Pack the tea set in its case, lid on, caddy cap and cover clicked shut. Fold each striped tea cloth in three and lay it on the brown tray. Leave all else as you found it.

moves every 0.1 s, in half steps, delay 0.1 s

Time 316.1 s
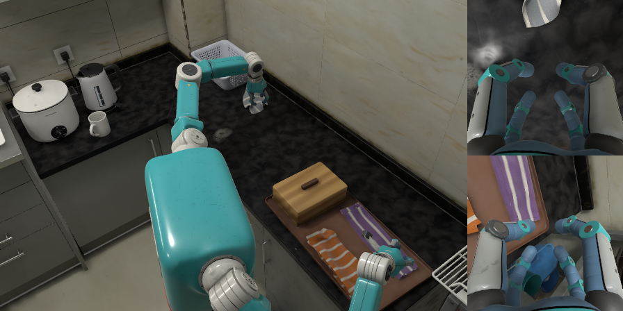C544 R597773419554565554582474449036t500475623i524500623m500525623r475500623e536775338 L509781635508598518559481578040t500526623i526500623m500474623r474500623e443718589

L477518547501492498500
L483514534501494498500
L485508524
L493502512500498500500
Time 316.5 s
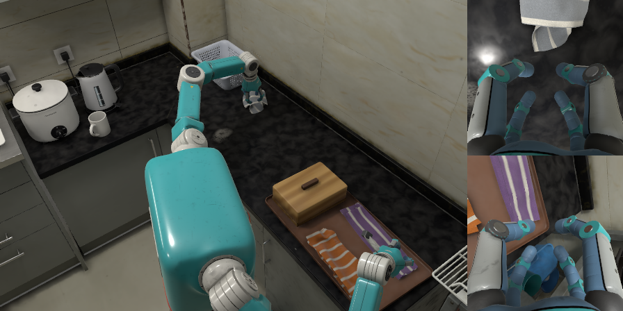C544 R597773419554565554582474449036t500475623i524500623m500525623r475500623e536775338 L505785645508598519554480582040t500526623i526500623m500474623r474500623e444721589

hold
hold
hold
L498504504500498500500t500498500i498500500m500501500r502500500e508500501
L499512508497496501500t500489496i485500494m500514494r515500494e515504500
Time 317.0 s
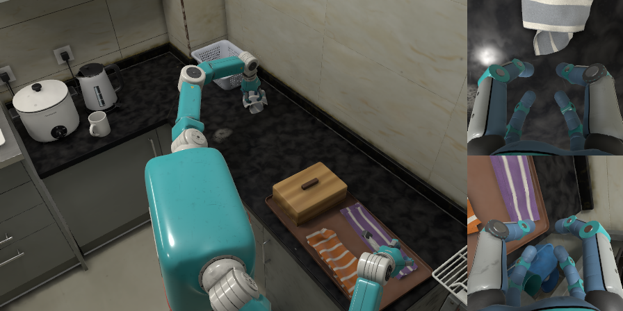C544 R597773419554565554582474449036t500475623i524500623m500525623r475500623e536775338 L504786646508598519554480582040t500526623i526500623m500474623r474500623e445722589

L496522514493494501500t500496500i497500500m500503500r503500500
L495528517490492502500t500491497i488500496m500512496r512500496
L493534521490492502500t500483491i476500486m500524487r524500486
L496538520490492502500t500499500i498500500m500502500r502500500
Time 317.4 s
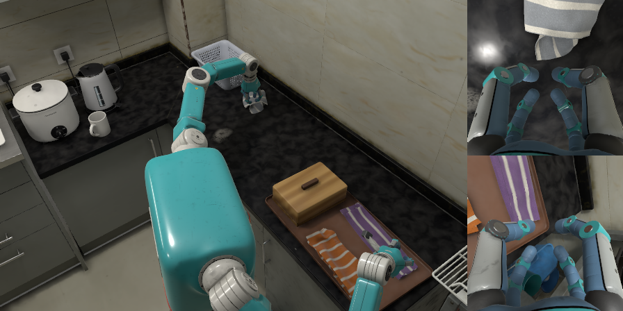C544 R597773419554565554582474449036t500475623i524500623m500525623r475500623e536775338 L504791648506599515550484585026t500519622i519500621m500481621r481500621e450725590

L495538515492494503500t500508504i510500505m500491505r490500505
L497534512492496503500
L499526508495498502500
L498518504497500501500
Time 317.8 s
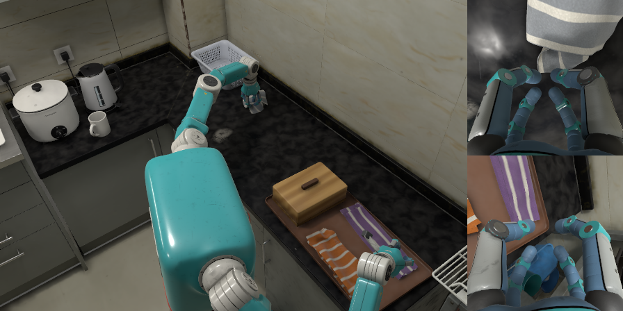C544 R597773419554565554582474449036t500475623i524500623m500525623r475500623e536775338 L503799652504600508546491588024t500520623i518500622m500482622r482500622e460734589

hold
Lm500499500
hold
L500498500
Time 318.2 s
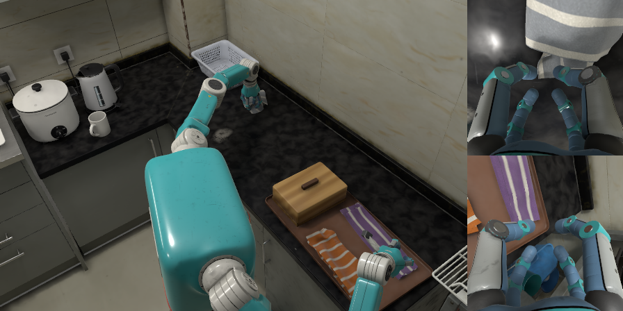C544 R597773419554565554582474449036t500475623i524500623m500525623r475500623e536775338 L503802652503600507547493588030t500522623i521500623m500479623r479500623e463736588

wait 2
L497504501
L497512501
L499518502
L499520502
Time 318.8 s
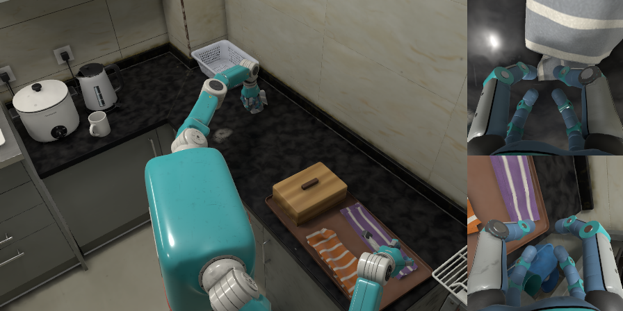C544 R597773419554565554582474449036t500475623i524500623m500525623r475500623e536775338 L503804653503600507546493588030t500522623i521500623m500478623r479500623e464738588

L499518502
L499516502
L499512502
L498510499
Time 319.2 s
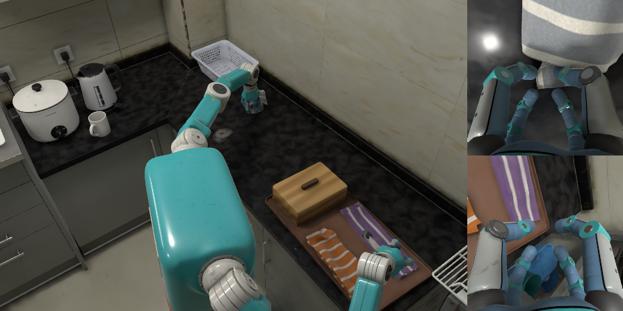C544 R597773419554565554582474449036t500475623i524500623m500525623r475500623e536775338 L503808653503600507547493588030t500522623i521500623m500478623r479500623e467742587

L498506499
L497504501
hold
hold
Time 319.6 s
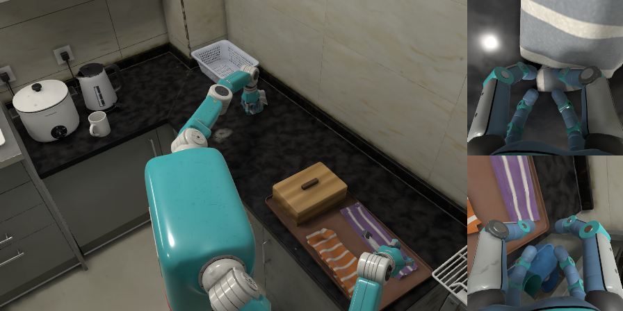C544 R597773419554565554582474449036t500475623i524500623m500525623r475500623e536775338 L503810653503600507546493588030t500522623i521500623m500478623r479500623e469743586

L500500500
Lt500495500i496500500m500504500r504500500
Lt500494500i495500500r505500500
Li495500500m500504500r505500500
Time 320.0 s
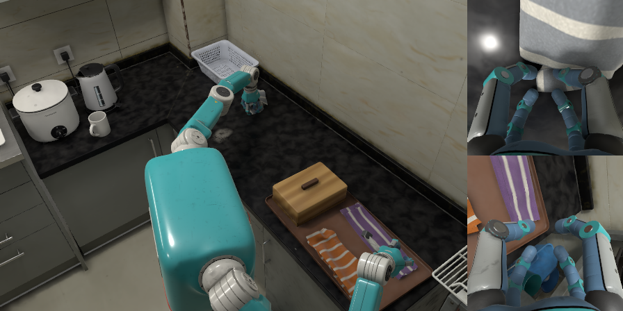C544 R597773419554564554582474449036t500475623i524500623m500525623r475500623e536775338 L503810653503600507546493588029t500521623i521500623m500479623r479500623e470744586

L497500501t500494500i494500500m500505500r505500500
Lt500494500i495500500m500505500r505500500
Lt500494500i494500500r505500500
Lt500494500i494500500m500505500r505500500
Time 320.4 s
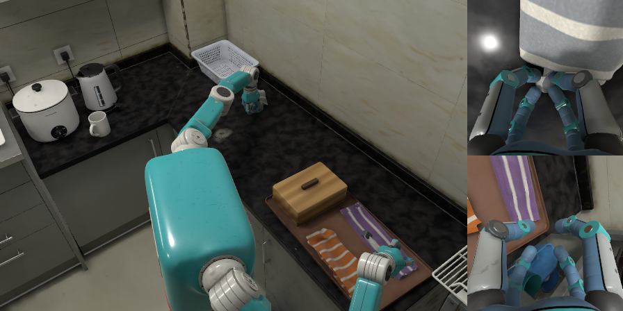C544 R597773419554565554582474449036t500475623i524500623m500525623r475500623e536775338 L503810654503600507546493588016t500513624i515500624m500484623r485500623e470744586

Lt500494499i494500499m500505500r505500500
Lt500493499i492500499m500505500r505500500
Lt500494499i493500499m500505500r505500500
Lt500494500i492500499m500506500r505500500
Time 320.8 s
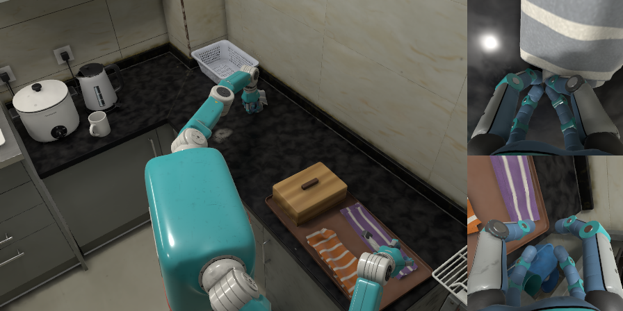C544 R597773419554565554582474449036t500475623i524500623m500525623r475500623e536775338 L503810654503600507546492588006t500508624i511500624m500489623r490500623e470744586

Lt500498499i495500499m500506500r506500500
Li496500498m500507499r508500501
Lm500510500r510500500
Lm500510499r508500499
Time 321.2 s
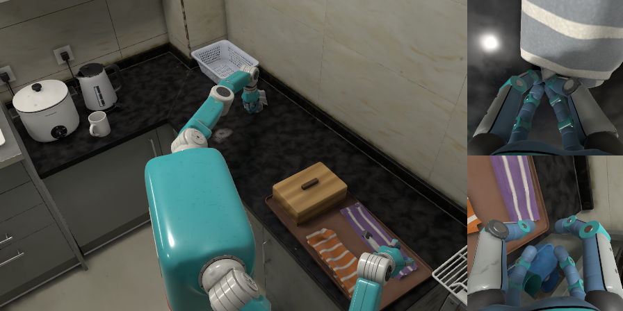C544 R597773419554564554582474449036t500475623i524500623m500525623r475500623e536775338 L503810654503600507546492588004t500508625i511500626m500491625r493500626e470744586

Lt500490495i485500493m500518493r515500492
Lt500476484i467500475m500533471r534500472
Lt500466471i456500454m500542448r545500448
Lt500464466i455500446m500544440r547500440
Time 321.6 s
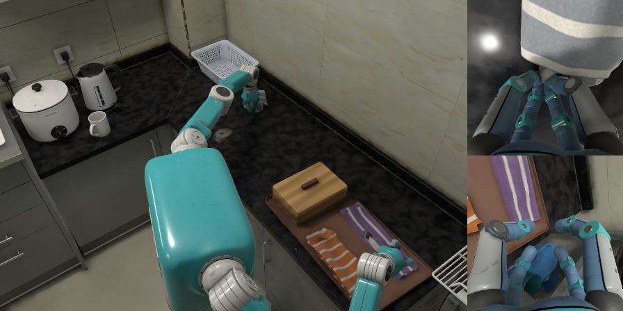C544 R597773419554564554582474449036t500475623i524500623m500525623r475500623e536775338 L503810654503600507546492588000t500507624i509500625m500494627r495500627e470744586

Li455500447m500544442r547500441
Lt500466467i455500448m500543445r547500442
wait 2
L499500497
L499494497
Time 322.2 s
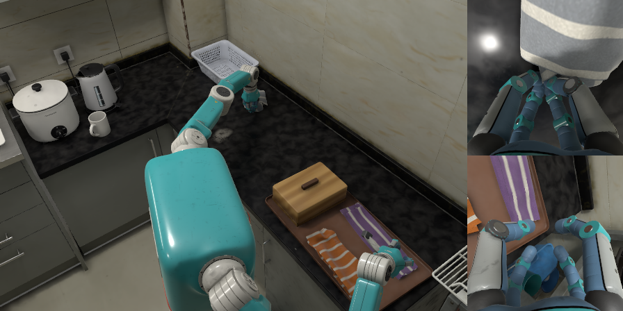C544 R597773419554564554582474449036t500475623i524500623m500525623r475500623e536775338 L503810654503600507546492588000t500506623i509500624m500495625r496500626e470744586

L499488497
L499478497
L499472497
L498472495
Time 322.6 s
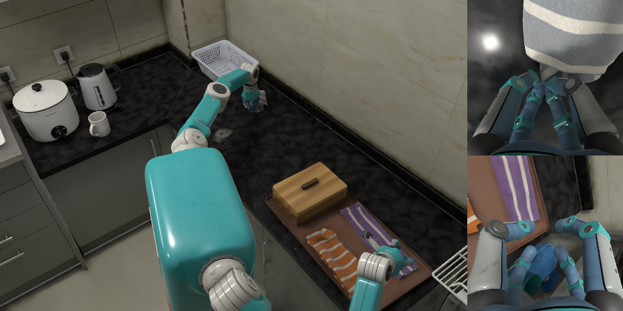C544 R597773419554565554582474449036t500475623i524500623m500525623r475500623e536775338 L503807653503600507547493588000t500506623i509500624m500495625r496500626e466741587

L499472493
L498472490
L498472490
L499474493503500499500
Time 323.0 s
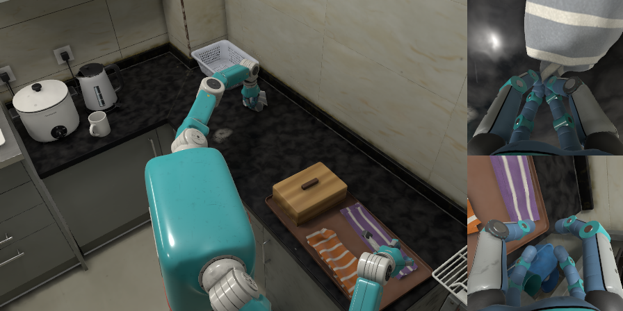C544 R597773419554565554582474449036t500475623i524500623m500525623r475500623e536775338 L503801651503600507547493588000t500506623i509500624m500495625r496500626e461736589

L499476493
L499480493
L498488495
hold
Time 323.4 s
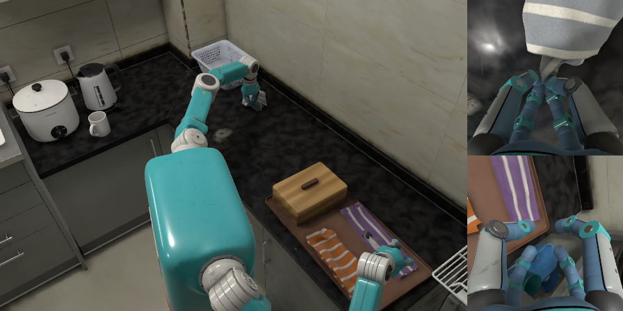C544 R597773419554565554582474449036t500475623i524500623m500525623r475500623e536775338 L503797650503600508547491588000t500506623i509500624m500495625r496500626e457731590

hold
L500498500
hold
L500496500
L499490497
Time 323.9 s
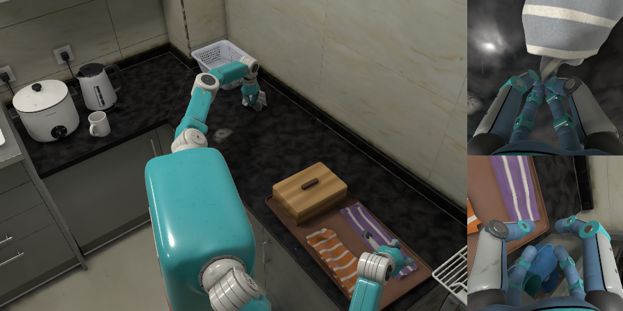C544 R597773419554565554582474449036t500475623i524500623m500525623r475500623e536775338 L503797650503600508547491588000t500506623i509500624m500495625r496500626e457731590

L501482494502502501500
L500474489503504499500
L501466487
L503458484503504499500
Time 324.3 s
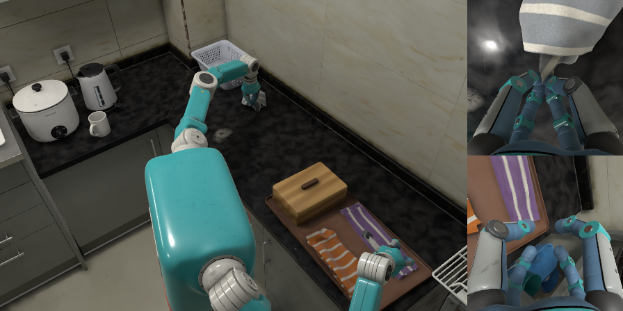C544 R597773419554565554582474449036t500475623i524500623m500525623r475500623e536775338 L503794649504600509548491587000t500506623i509500624m500495625r496500626e454729590

L504452480503506499500
L504444476503506499500
L505440474503506499500
L504438471504508500500
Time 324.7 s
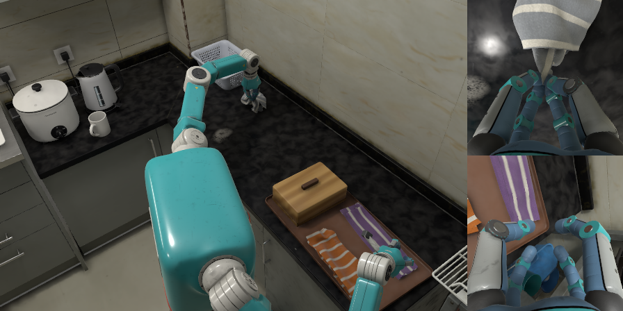C544 R597773419554565554582474449036t500475623i524500623m500525623r475500623e536775338 L504784645505599511551488585000t500506623i509500624m500495625r496500626e449722589

L507438470504508500500
L507440470503510499500
L507442468503510499500
L506442466503512499500
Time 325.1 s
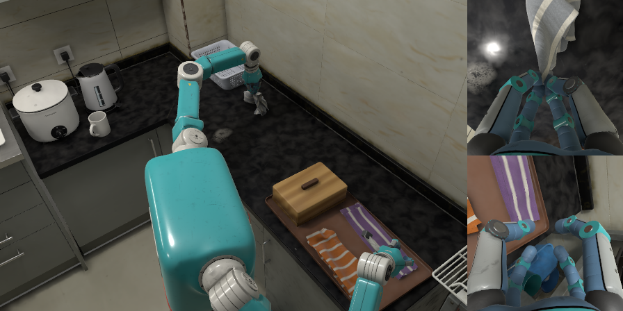C544 R597773419554565554582474449036t500475623i524500623m500525623r475500623e536775338 L506771638506599513556486581000t500506623i509500624m500495625r496500626e444716588

L507442464504514500500m500542446
L507442464504514500500
L507444464503514499500
L509444465503514499500
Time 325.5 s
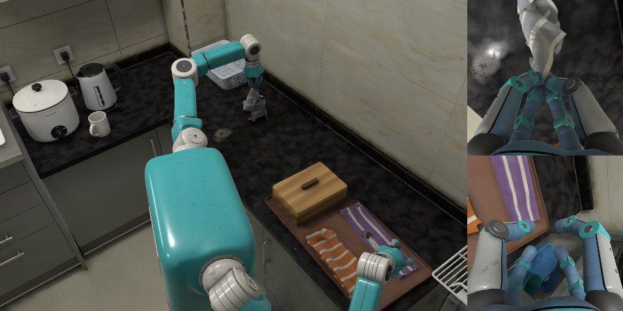C544 R597773419554565554582474449036t500475623i524500623m500525623r475500623e536775338 L507759631508598516564483575000t500506623i509500624m500495624r496500626e440712587

L510444463504514500500
L510446463504514500500
L511446461503516497500
L509446460503518497500
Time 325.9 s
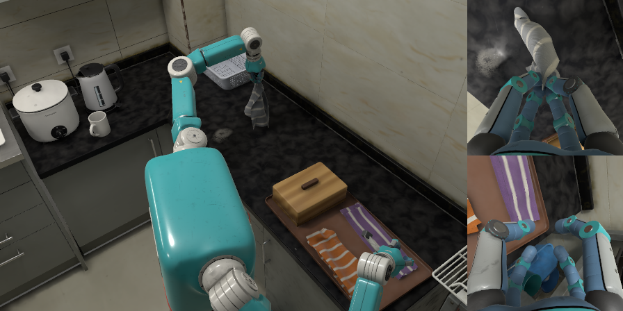C544 R597773419554565554582474449036t500475623i524500623m500525623r475500623e536775338 L510747623510598518572480567000t500505623i508500624m500495624r496500626e438710586

L511446461504518500500t500467469i458500450
L511448459504518500500i458500451
L513450460505518498500
L513448460505518498500
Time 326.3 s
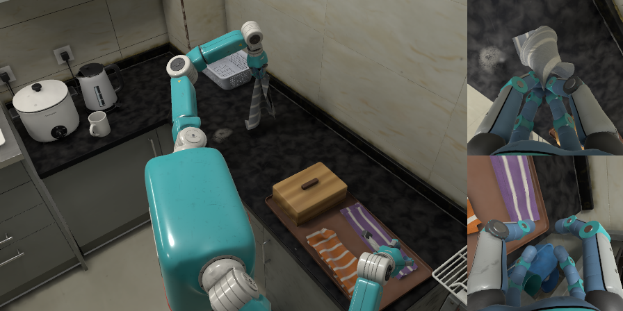C544 R597773419554565554582474449036t500475623i524500623m500525623r475500623e536775338 L512736614514597519580478556000t500504622i506500623m500494625r496500626e439708586

L512448457504518500500
L512450457504520500500
L514448458505520498500
L515450456505520498500
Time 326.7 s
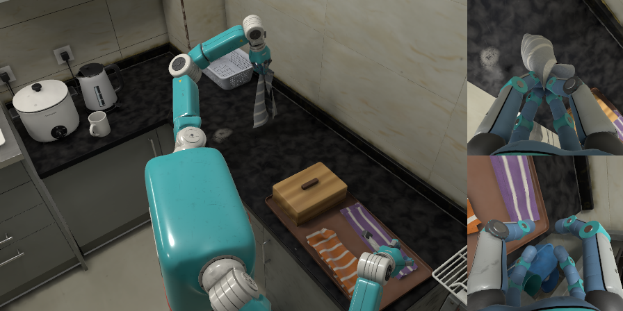C544 R597773419554565554582474449036t500475623i524500623m500525623r475500623e536775338 L515725605517596521587475543000t500505622i506500623m500494625r496500626e442707586

L515454456505520498500e523488497
L517456455504522500500e524486495
L518458453506522501500
L520462450506524501500
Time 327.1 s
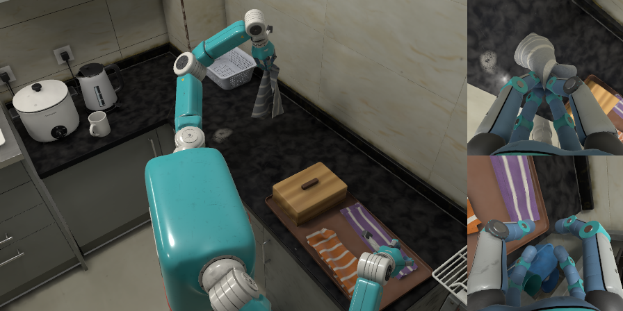C544 R597773419554565554582474449036t500475623i524500623m500525623r475500623e536775338 L519715595522595522592472528000t500505623i506500623m500494625r496500626e447705585

L520464450504524500500
L521466452505522498500
L519468456505522498500e524482491
L515472461504520500500e516476489
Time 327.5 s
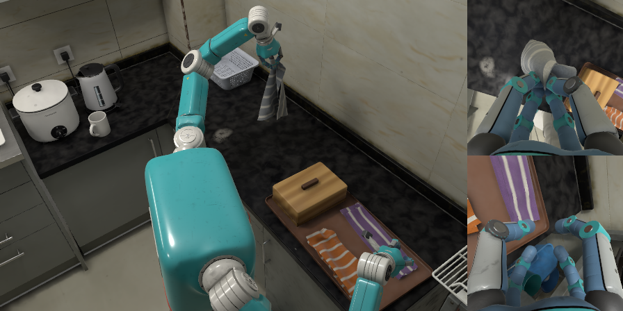C544 R597773419554565554582474449036t500475623i524500623m500525623r475500623e536775338 L524708584526594522595471510000t500505623i506500623m500494625r496500626e454703584

L513474464504516500500e516478489
L514478469504514500500e513480490
L511482474502514501500e508480491
L508484477502512501500e506484492
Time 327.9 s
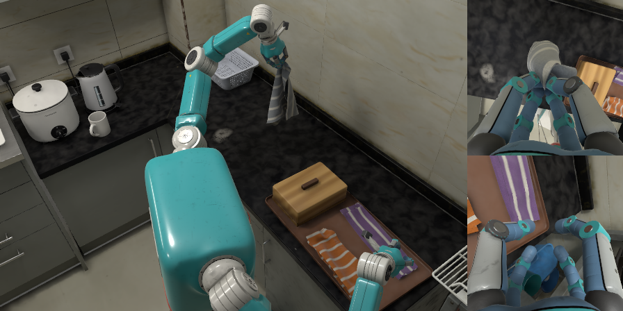C544 R597773419554565554582474449036t500475623i524500623m500525623r475500623e536775338 L527702576529593522596471496000t500505623i506500623m500494625r496500626e458698582

L505486483503508499500e505488493
L504488486501506498500e502490495
L502492490500504500500e500492496
L501494494
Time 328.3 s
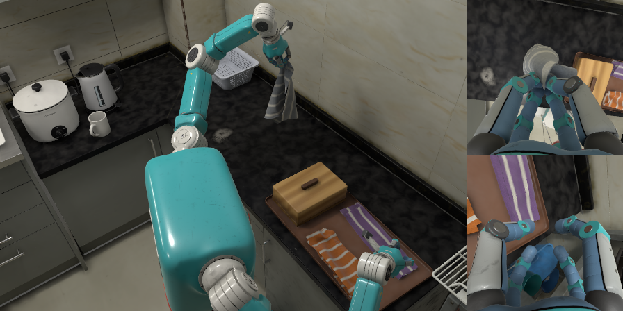C544 R597773419554565554582474449036t500475623i524500623m500525623r475500623e536775338 L529700572531593521595471489000t500505623i506500623m500494625r496500626e459695580

hold
hold
hold
hold
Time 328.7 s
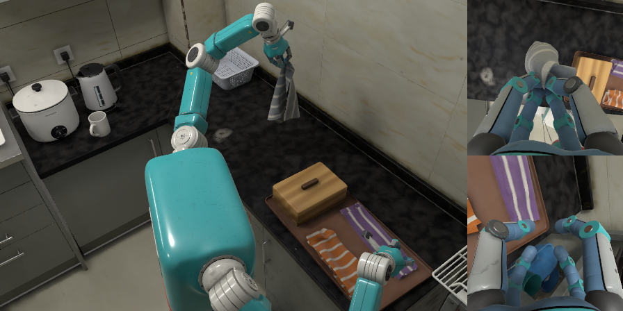C544 R597773419554565554582474449036t500475623i524500623m500525623r475500623e536775338 L530699572531593521595471489000t500505623i506500623m500494625r496500626e459694580

hold
hold
hold
hold
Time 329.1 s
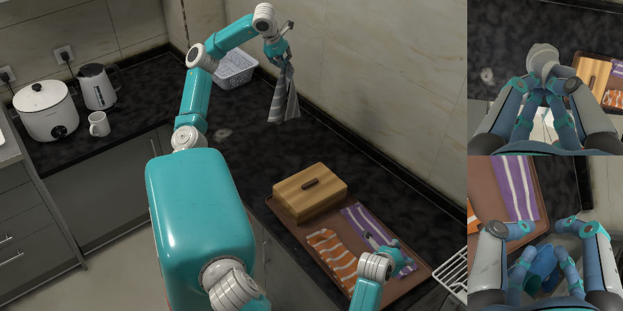C544 R597773419554565554582474449036t500475623i524500623m500525623r475500623e536775338 L529699572531593521595471489000t500505622i506500623m500494625r496500626e459694580

hold
hold
hold
hold
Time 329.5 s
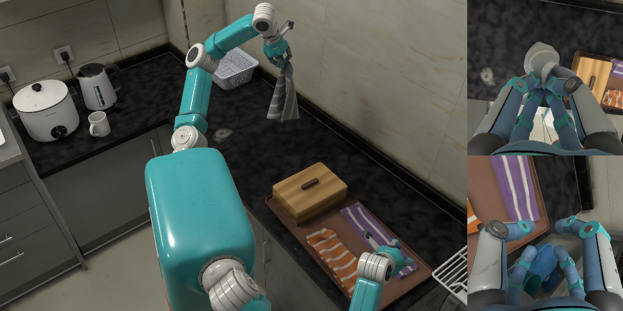C544 R597773419554565554582474449036t500475623i524500623m500525623r475500623e536775338 L529700572531593521595471489000t500505622i506500623m500494625r496500626e459694580

hold
hold
hold
hold
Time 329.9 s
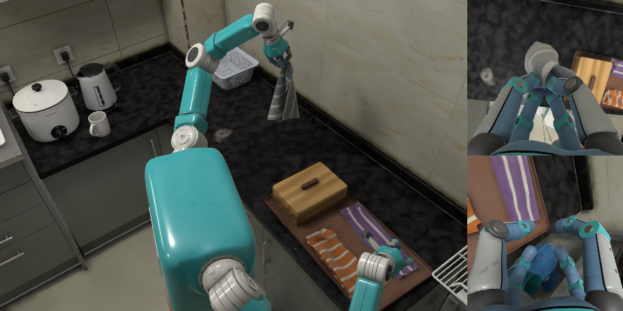C544 R597773419554565554582474449036t500475623i524500623m500525623r475500623e536775338 L529700572531593521595471489000t500505623i506500622m500494625r496500626e459694580

hold
hold
hold
hold
